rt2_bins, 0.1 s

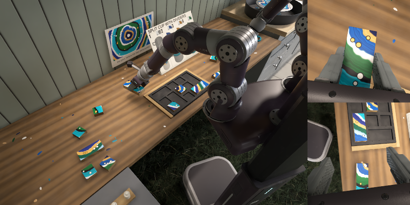R 409 -104 237, 3 55 -84, 85 43 31, 94. L 471 443 110, 46 35 -82, 60 -80 -1, 50. Base. Camera -324 579 844, 64 -20 -74, -31 -95 -1

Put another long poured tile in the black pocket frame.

0 128 128 128 128 128 128 0 128 123 127 127 128 114 146 128 128 128
